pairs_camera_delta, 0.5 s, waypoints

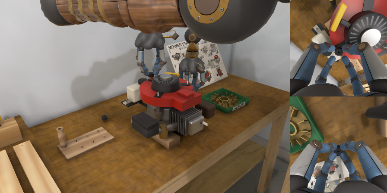R 241 -39 1289, 4 89 45, -85 -20 48, 20, tips 0 -20 177, 19 0 177, 0 19 178, -20 -1 177. L 25 -117 1075, 4 89 45, 77 26 -58, 35, tips 0 27 179, 28 0 179, 0 -27 179, -27 0 179. Base. Camera 1373, -4 -89 -45

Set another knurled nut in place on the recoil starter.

R: position x=+0 y=+0 z=+0 rotation rx=+0.0 ry=+0.0 rz=-0.1 grip=-15 thumb thumb_x=+1 thumb_y=+22 thumb_z=-14 index index_x=-33 index_y=+4 index_z=-23 middle middle_x=+0 middle_y=-35 middle_z=-26 ring ring_x=+29 ring_y=-3 ring_z=-18 | L: position x=+0 y=+1 z=+0 rotation rx=-2.4 ry=-47.6 rz=-23.9 grip=+1 thumb thumb_x=+0 thumb_y=+0 thumb_z=+0 index index_x=+0 index_y=+0 index_z=-1 middle middle_x=+0 middle_y=+1 middle_z=-1 ring ring_x=+0 ring_y=+0 ring_z=+0 | base forward=+0 left=+0 turn_left=+0.0
